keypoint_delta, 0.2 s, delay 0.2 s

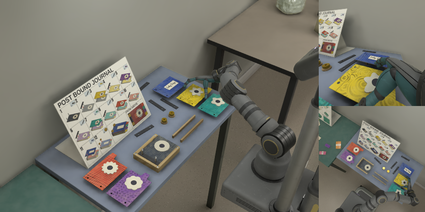R 214 1236 1577, -46 71 -53, -80 -8 60, 81, tips 13 -22 96, 18 101 97, 3 101 98. Base. Camera 1264, 2 64 76, 100 -4 0

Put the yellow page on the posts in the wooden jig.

R500507500500499500500500500t500501501i500499501m500499501 B500500500
